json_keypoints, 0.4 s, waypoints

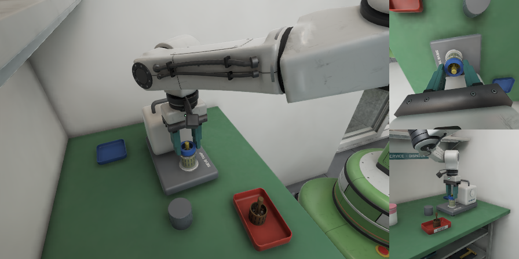R 794 -97 104, 1 0 -100, 99 12 1, 43. Base. Camera 885 316 466, -21 -77 -60, -95 30 -5
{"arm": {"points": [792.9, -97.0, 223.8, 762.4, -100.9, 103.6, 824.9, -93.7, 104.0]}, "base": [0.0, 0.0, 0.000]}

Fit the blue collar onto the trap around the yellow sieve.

{"arm": {"points": [793.9, -98.9, 221.1, 769.6, -107.5, 101.1, 818.0, -90.9, 101.0]}, "base": [0.1, -0.1, 0.000]}
